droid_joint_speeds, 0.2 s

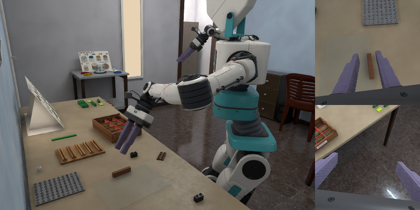R joints 73 124 -43 139 -74 62 32, 352 -400 378, 68 3 -73, -7 -99 -11, 128. L joints 77 61 -94 117 -137 90 109, 487 379 120, 38 44 -81, 75 -66 0, 36. Torso joints 346. Base. Camera 190 1133 553, 19 -93 -30, -98 -20 1

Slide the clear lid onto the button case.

[0.00, 0.00, 0.00, 0.00, 0.00, 0.00, 0.00, 0.00, 0.00, -0.01, 0.00, -0.03, 0.00, -0.01, -0.01, 0.72, 0.000, 0.000, 0.000, 0.00]
